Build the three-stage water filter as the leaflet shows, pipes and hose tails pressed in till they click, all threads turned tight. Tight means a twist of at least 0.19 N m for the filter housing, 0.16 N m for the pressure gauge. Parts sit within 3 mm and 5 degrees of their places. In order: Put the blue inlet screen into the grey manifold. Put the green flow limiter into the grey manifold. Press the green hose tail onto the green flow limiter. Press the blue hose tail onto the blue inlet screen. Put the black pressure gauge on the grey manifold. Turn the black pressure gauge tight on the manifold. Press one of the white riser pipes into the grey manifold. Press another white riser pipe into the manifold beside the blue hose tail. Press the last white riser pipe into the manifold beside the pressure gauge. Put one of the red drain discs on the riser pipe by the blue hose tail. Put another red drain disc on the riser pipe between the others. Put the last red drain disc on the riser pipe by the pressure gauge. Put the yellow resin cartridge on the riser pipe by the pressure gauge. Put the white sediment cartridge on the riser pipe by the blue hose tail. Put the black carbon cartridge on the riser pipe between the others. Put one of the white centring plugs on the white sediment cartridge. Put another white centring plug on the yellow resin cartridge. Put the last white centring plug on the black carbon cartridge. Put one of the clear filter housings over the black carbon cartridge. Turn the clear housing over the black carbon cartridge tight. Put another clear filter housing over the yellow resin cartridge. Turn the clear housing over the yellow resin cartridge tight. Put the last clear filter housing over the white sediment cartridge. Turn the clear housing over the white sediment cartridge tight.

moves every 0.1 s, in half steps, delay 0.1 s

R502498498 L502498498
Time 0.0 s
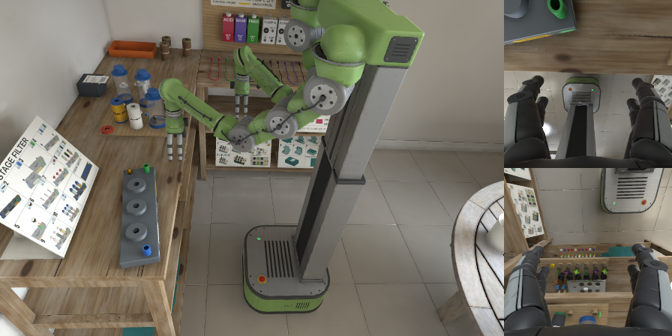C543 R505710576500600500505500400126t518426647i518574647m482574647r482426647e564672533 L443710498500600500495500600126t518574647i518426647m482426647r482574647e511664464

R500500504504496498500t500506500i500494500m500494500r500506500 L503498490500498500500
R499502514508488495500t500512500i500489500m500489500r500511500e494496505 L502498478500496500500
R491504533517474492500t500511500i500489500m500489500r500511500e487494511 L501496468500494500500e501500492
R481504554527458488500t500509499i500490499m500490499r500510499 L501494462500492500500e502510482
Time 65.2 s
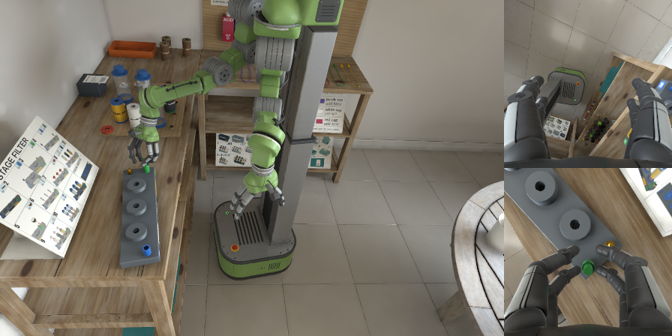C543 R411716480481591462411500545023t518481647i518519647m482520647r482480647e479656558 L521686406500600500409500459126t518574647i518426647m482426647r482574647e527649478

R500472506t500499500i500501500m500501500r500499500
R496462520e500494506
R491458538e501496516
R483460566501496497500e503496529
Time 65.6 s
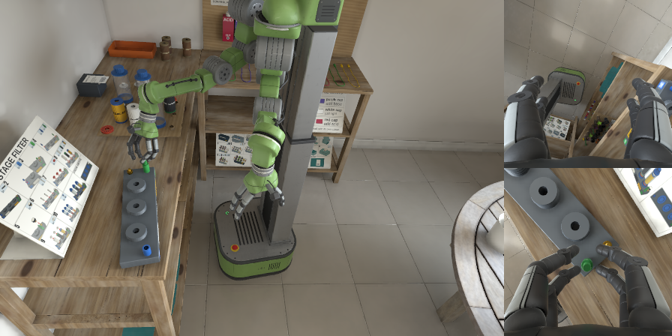C543 R410710483481591462411500545024t518480647i518520647m482520647r482480647e479655560 L521686406500600500409500459126t518574647i518426647m482426647r482574647e527649478

R474468590e501498537
R469472602499494498500
R468474605500494500500
R468476605502494499500
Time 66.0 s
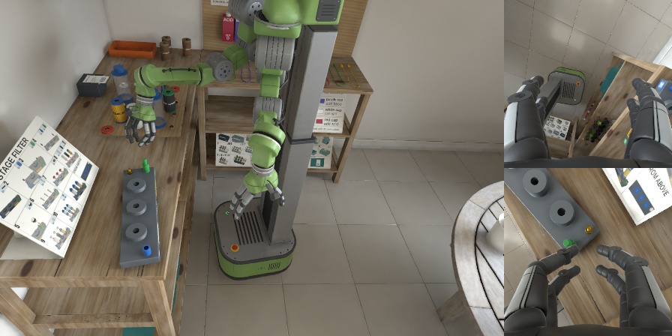C543 R405704499483591461409501542025t518480647i518520647m482520647r482479647e480655567 L521686406500600500409500459126t518574647i518426647m482426647r482574647e527649478

R468478603501492497500
R465476601501492497500
R463474602502492499500
R465470601500492500500
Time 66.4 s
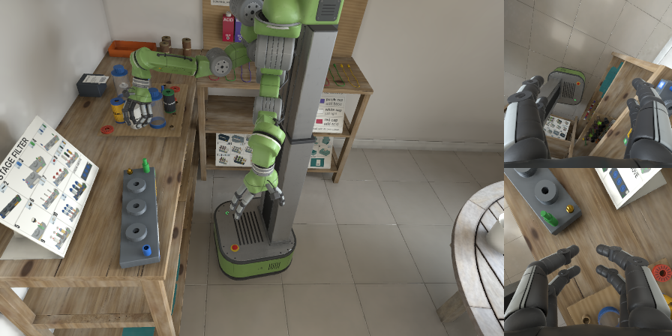C543 R397698524486591461407501537025t518480647i518520647m482520647r482479647e477652575 L521686406500600500409500459126t518574647i518426647m482426647r482574647e527649478

R469470602500492500500
R472468603501492502500
R476468602501492502500
R483470604500494500500
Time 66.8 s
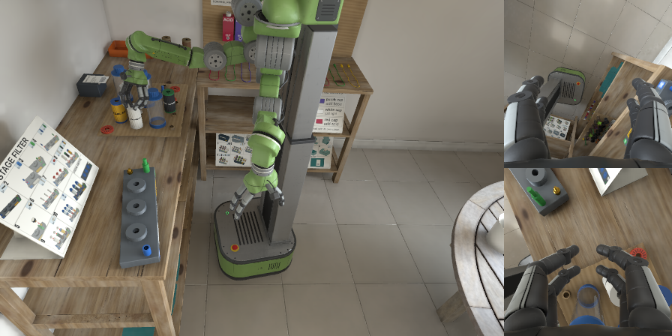C543 R390692543487590459405500531025t518480647i518520647m482520647r482479647e473649580 L521686406500600500409500459126t518574647i518426647m482426647r482574647e527649478

R485468605500494500500
R493470605
R500474605503498501500e488486533
R505476608e490490535
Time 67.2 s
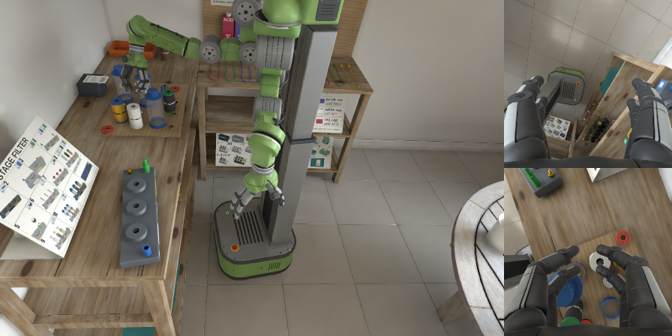C543 R387685568489590459404500527025t518480647i518520647m482520647r482479647e469644588 L521686406500600500409500459126t518574647i518426647m482426647r482574647e527649478

R509480608
R511484608
R513490607
R515496606503502501500
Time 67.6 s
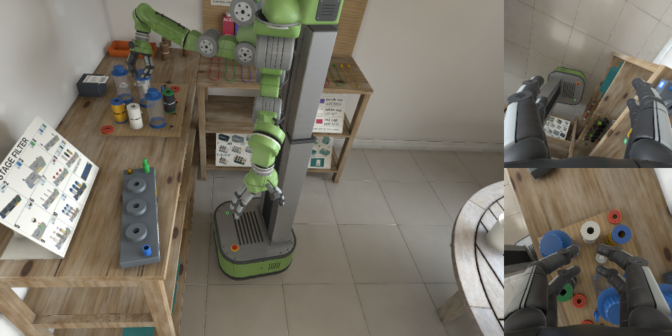C543 R388681592488590459404500527025t518480647i518520647m482520647r482479647e467640597 L521686406500600500409500459126t518574647i518426647m482426647r482574647e527649478

R517502606
R519510607
R518520603500502500500
R519534599e489512545
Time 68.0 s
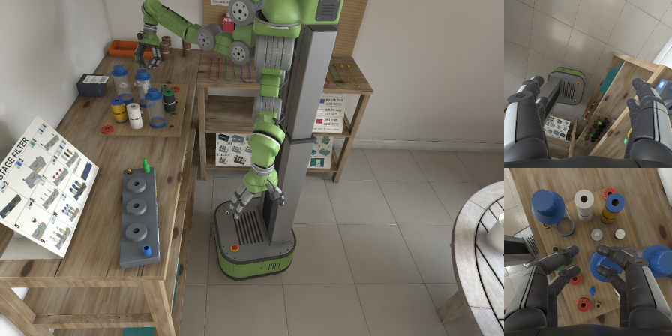C543 R391682616487590459404499528025t518480647i518520647m482520647r482479647e466639607 L521686406500600500409500459126t518574647i518426647m482426647r482574647e527649478

R517548593e489524545 Le500500500
R515566581
R511578568502502499500
R509586548
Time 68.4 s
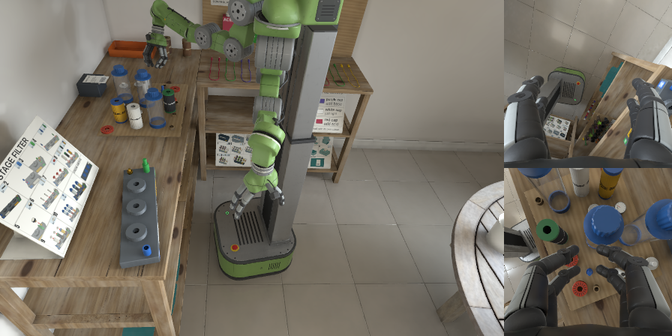C543 R394695635488590459404500528025t518480647i518520647m482520647r482479647e463644616 L521686406500600500409500459126t518574647i518426647m482426647r482574647e527649478

R508584531
R505572515
R504556505
R502538499
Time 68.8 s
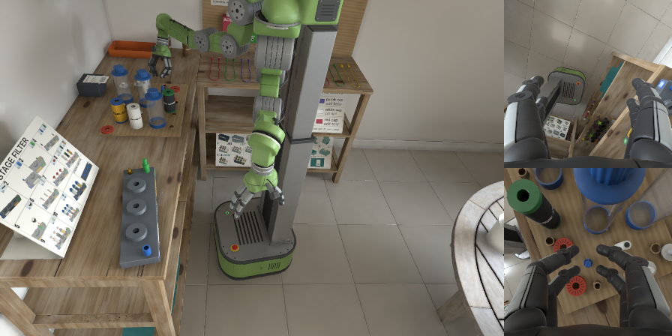C543 R395710642488590458404501529025t518480647i518520647m482520647r482479647e462649619 L521686406500600500409500459126t518574647i518426647m482426647r482574647e527649478

R502524499
R499512498
hold
R502500499
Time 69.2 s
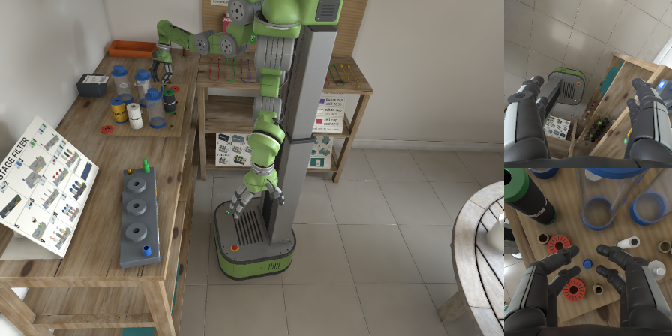C543 R395716642488590459404500529025t518480647i518520647m482520647r482479647e462652619 L521686406500600500409500459126t518574647i518426647m482426647r482574647e527649478

hold
hold
hold
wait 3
R503498495
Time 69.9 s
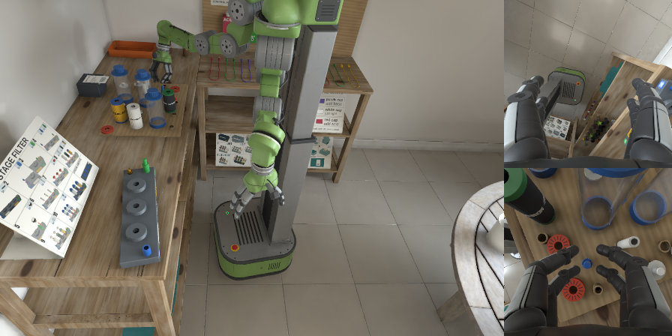C543 R395717642488591459404500529025t518480647i518520647m482520647r482479647e462652619 L521686406500600500409500459126t518574647i518426647m482426647r482574647e527649478

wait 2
R502498499
hold
R502500499
R502506499
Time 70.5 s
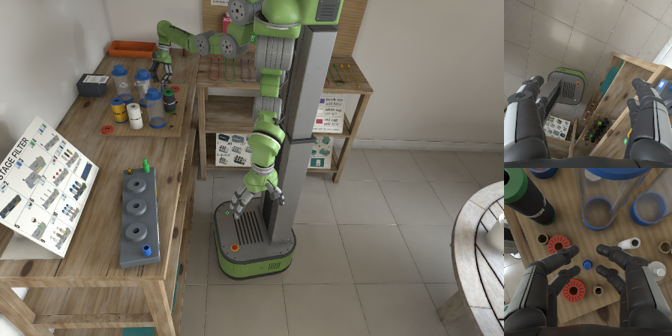C543 R395717641488591459404500529025t518480647i518520647m482520647r482479647e463652619 L521686406500600500409500459126t518574647i518426647m482426647r482574647e527649478

R504516499
R504526499
R504534499
R504532499
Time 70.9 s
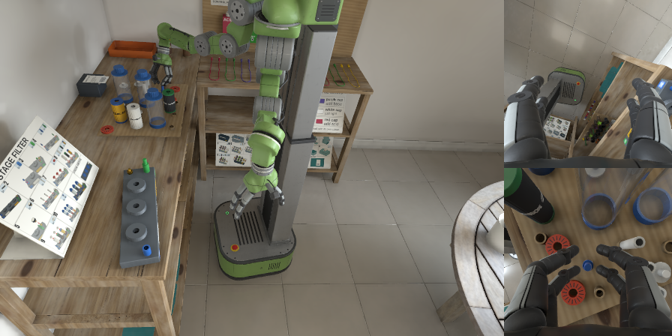C543 R395720641488590459404500529025t518480647i518520647m482520647r482479647e462653619 L521686406500600500409500459126t518574647i518426647m482426647r482574647e527649478

R502524499t500502500i500498500m500498500r500502500
R500516500t500504498i500494498m500494498r500506498
R502510499t500501500i500498500m500498500r500502500
R504504499
